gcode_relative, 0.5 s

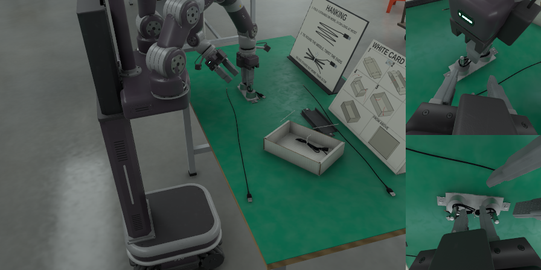R 419 46 60, -1 0 -100, -28 96 0, 26. L 366 97 70, 55 -49 -68, -66 -75 0, 60. Base. Camera -77 -1397 838, 16 81 -56, 97 -24 -7

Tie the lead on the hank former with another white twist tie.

T1 G91 G1 X0.3 Y0.1 Z-1.0 A0.0 B0.0 C0.0 S0.0
